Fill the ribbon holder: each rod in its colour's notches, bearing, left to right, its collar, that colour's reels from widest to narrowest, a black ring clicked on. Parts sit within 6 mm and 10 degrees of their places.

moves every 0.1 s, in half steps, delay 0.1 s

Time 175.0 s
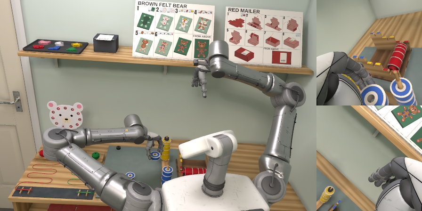C527 R553617526500600500482500598104t509490633i525612635m506613635r489613631e639604492 L509706519512599488430500428048t513481634i526418635m507417635r489454560e414652453

L529470491500538500500
L541478489500538500500
L553488487498538501500
L562498483500536500500
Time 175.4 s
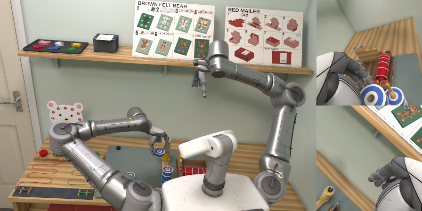C527 R553617526500600500482500598104t509490633i525612635m506613635r489613631e639604492 L516700517509599486414500450048t513481634i526418635m507417635r489454560e418648458

L560506484500526500500
L548512486500514500500
R500498496 L529508491
hold
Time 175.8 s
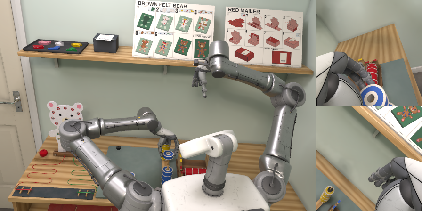C527 R554617526500600500482500598104t509490633i525612635m506613635r489613631e639604492 L526702514506599484407500465048t513481634i526418635m507417635r489454560e425650467

L501498497
hold
L501500497
L501512497
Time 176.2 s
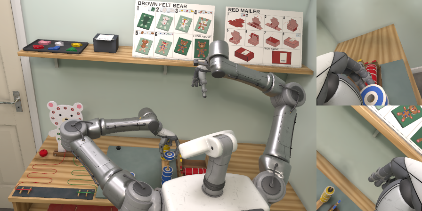C527 R553617526500600500482500598104t509490633i525612635m506613635r489613631e639604492 L527702514506599484407500464048t513481634i526418635m507417635r489454560e426650468

L501526497e501510504
L499540498
L500548500
L499554498
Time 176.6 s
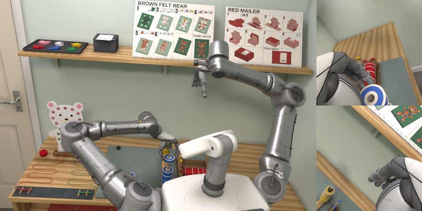C527 R554617526500600500482500598104t509490633i525612635m506613635r489613631e639604492 L527708514506598484407500464048t513481634i526418635m507417635r489454560e426652468

L501556497t501491499i499505500m500504499
L501552497t500497500i500502500m500501500
L501546497t500501500i500499500m500499500
L501528497
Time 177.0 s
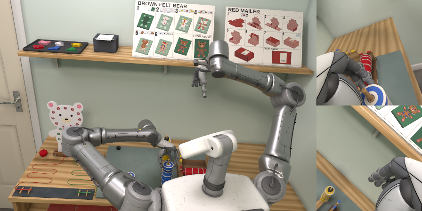C527 R553617526500600500482500598104t509490633i525612635m506613635r489613631e639604492 L527719514506598484407500464050t513482634i526417636m507417635r489454560e426659469

L501510497i500499500m500499500
Lt500501500i500499500m500499500
Lt500503500i500497500m500497500
Lt499507500i500494500m500494500r500501503
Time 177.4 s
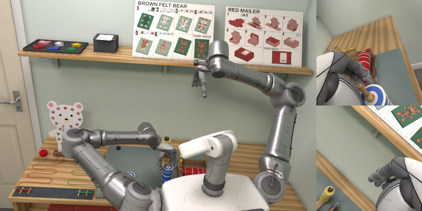C527 R553617526500600500482500598104t509490633i525612635m506613635r489613631e639604492 L527722514506598484407500464053t513484634i526415635m507415635r489454560e425661469

Lt499505500r500502506
Li499497500r500503507
L501492497r500501506
L501470497500502500500r500500505
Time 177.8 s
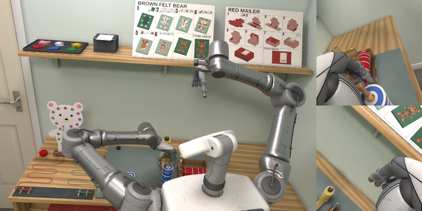C527 R553617526500600500482500598104t509490633i525612635m506613635r489613631e639604492 L527722514506598484407500464063t512489634i526410635m507410635r489457567e425661469

L494446500e498468494
L469430509504506500500r500500502e492462486
L445428519506510500500e482470475
L424436524506512500500e478480470
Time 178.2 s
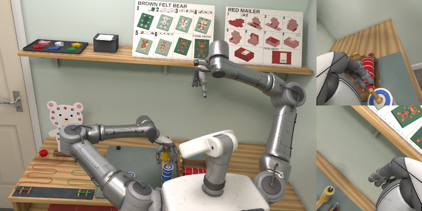C527 R554617526500600500482500598104t509490633i525612635m506613635r489613631e639604492 L523711516506599486406501467064t512489634i525410635m507409635r489456571e424656468

L413452529504514500500
L405482532507516502500
L405514532508518503500
L414548528508518503500
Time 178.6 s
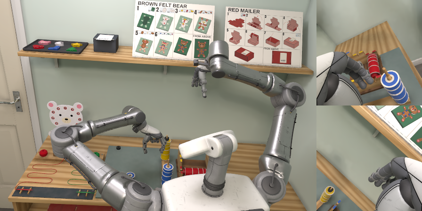C527 R553617526500600500482500598104t509490633i525612635m506613635r489613631e639604492 L505704523505599490403502477064t512489634i525410635m507409635r489456571e419654461

L426568524507516502500
L437584520507514502500e492546495
L443590519507512502500e496546501
L449592517507510502500e499544503
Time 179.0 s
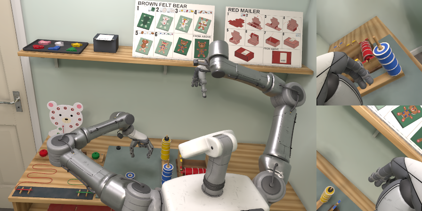C527 R553617526500600500482500598104t509490633i525612635m506613635r489613631e639604492 L490719528503600495401503488064t512489634i525410635m507409635r489456571e416662458

L450594515505510502500
L452592514505510502500
L458586514505510502500
L477572507505508502500
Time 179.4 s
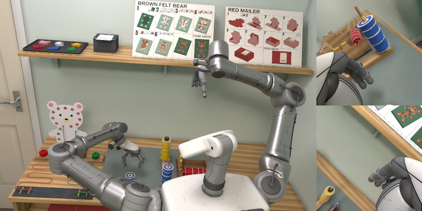C527 R553617526500600500482500598104t509490633i525612635m506613635r489613631e639604492 L479738532502600498400502496064t512489634i525410635m507409635r489456571e415672458

L494550500
L502524499
hold
hold
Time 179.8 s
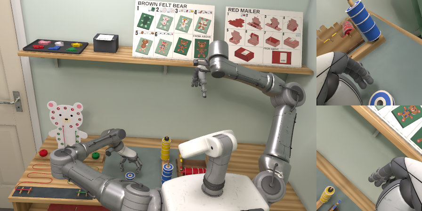C527 R553617526500600500482500598104t509490633i525612635m506613635r489613631e639604492 L477748533502600500400502499064t512489634i525410635m507409635r489456571e416679458

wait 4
L501496497
hold
hold
hold
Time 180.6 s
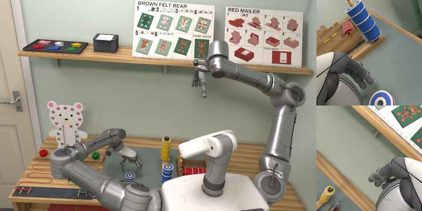C527 R553617526500600500482500598104t509490633i525612635m506613635r489613631e639604492 L477747533502600500400502498064t512489634i525410635m507409635r489456571e416678458

L504514499
L506532498
L505540496e507516506
L503534497t500499500i500502500m500502500
L504520499t501495500i500505500m500505500
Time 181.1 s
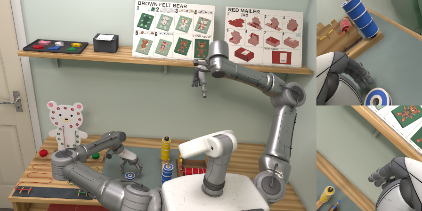C527 R553617526500600500482500598104t509490633i525612635m506613635r489613631e639604492 L478753532502600499400502498064t512489634i525410635m507409635r489456571e417681459

Lt501492500i500508500m500509500
L501500497t502490500i500505500m500505500
Lt501496500i500505500m500505500
Lt501496500i500504500m500503500
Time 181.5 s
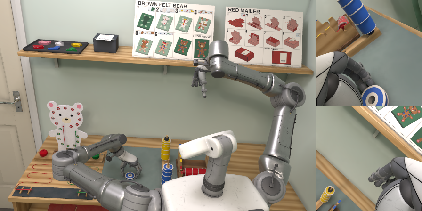C527 R553617526500600500481500598104t509490633i525612635m506613635r489613631e639605492 L478755532501600500400501498052t513485634i525417635m507417635r489456571e417682459

Lt500498500i500501500m500501500
Lt500493499i500502499m500502499r500500499
Lt501488498i500504499m500504498r500500497
L502496499t501487498
L502474499t501487498i499505499m500505499r500500497
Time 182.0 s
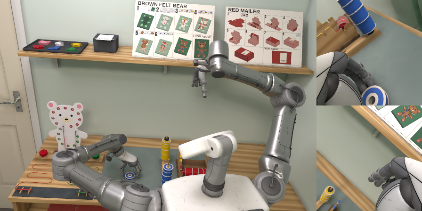C527 R553617526500600500482500598104t509490633i525612635m506613635r489613631e639605492 L478755532501600500400501498049t513484634i526419635m507419635r489456570e417682459

L506446498t501488499i499506500r500500497
L518420491t500489499m500506499r500500497
L535406485t500489499r500500497
L554402480t500489499r500499497e500448504
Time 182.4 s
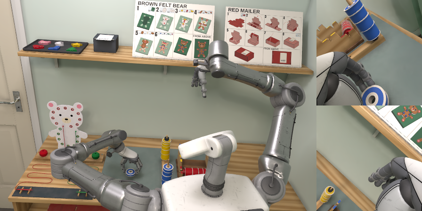C527 R553617526500600500482500598104t509490633i525612635m506613635r489613631e639605492 L479747532501600500400501498048t513483634i525418636m507419635r489456566e416678458

L567408475t501488499r500499497
L573412472t501488499r500499497
L575414472t501488498r500499498
L575414472t500488498
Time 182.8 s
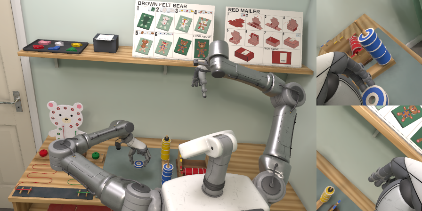C527 R553617526500600500482500598104t509490633i525612635m506613635r489613631e639604492 L491728527501600500400501498048t513483634i525419636m507419635r489455562e416667459

L575414472t500488498r500498499e519458521
L577416471t500488499e521456522
L580420470t500488499e528458528
L586440468t500488499e531468531
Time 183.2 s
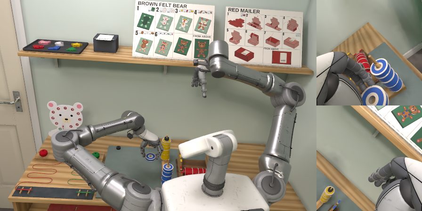C527 R553617526500600500482500598104t509490633i525612635m506613635r489613631e639604492 L506710522501600500400501498048t513483634i525419636m507419635r489453560e419658462

L588460467t500488498e534474534
L579486470t500488498
L558502478t500488498
L531506486t500488499
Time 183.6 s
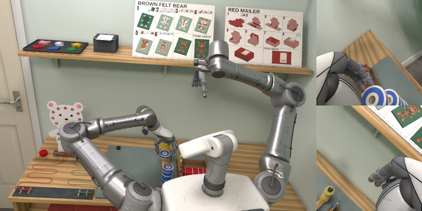C527 R554617526500600500482500598104t509490633i525612635m506613635r489613631e639604492 L523701516501600500400501498048t513483634i525419636m507419635r489453560e426652468

Lt500488499
Lt500488498
L499498498t500488498
L502500499t500488498
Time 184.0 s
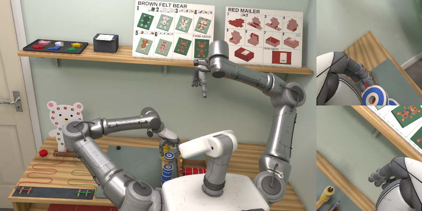C527 R553617526500600500482500598104t509490633i525612635m506613635r489613631e639604492 L527702514501600500400501498048t513483634i525419636m507419635r489453560e427652470

L503508501496500500500t500488498
L503518501491500499500t500488498
L501530502t500488498
L500538500t500488499
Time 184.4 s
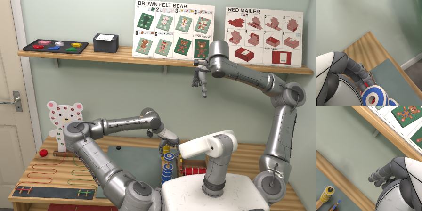C527 R554617526500600500482500598104t509490633i525612635m506613635r489613631e639604492 L527704514502600497400502498048t513483634i525419636m507419635r489453560e428654471

L501544497t500488499
L501544497t500491499i500505499m500504499
L501540497t500497500i500502500m500501500
L499536498t500500499i500499500m500499500
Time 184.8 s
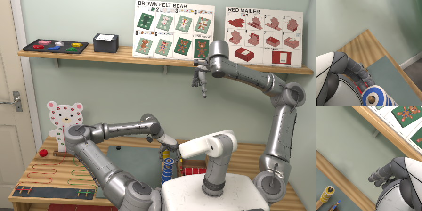C527 R553617526500600500482500598104t509490633i525612635m506613635r489613631e639604492 L528713515502600495400502498048t513483634i526419636m507419635r489453560e428659472

L501520497t500501500
Li500499500m500499500
Lt500501500i500499500m500499500
Lt500502500i500497500m500497500
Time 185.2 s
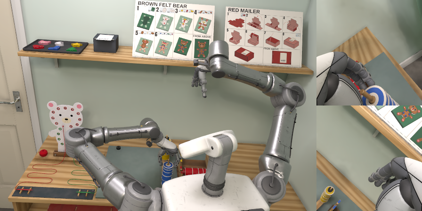C527 R553617526500600500482500598104t509490633i525612635m506613635r489613631e639604492 L527718515502600496400502498052t513485634i526417636m507417635r489453560e428662472

Lt499505500i500492500m500493500r500502503
Lm500493500r500503507
Lt500502500r500503507
L501492497r500501506
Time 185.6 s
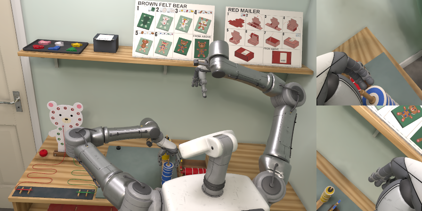C527 R553617526500600500482500598104t509490633i525612635m506613635r489613631e639604492 L527718515502600496400502498062t512489634i526410636m507411635r489455564e428662472

L501468497r500500504e505478502
L493452505500494500500t501496500i500501499m500503500r500500503
L472462528500482500500t501493500i500505499m500506500
L449486551501474502500t502490500i500508500m500509500
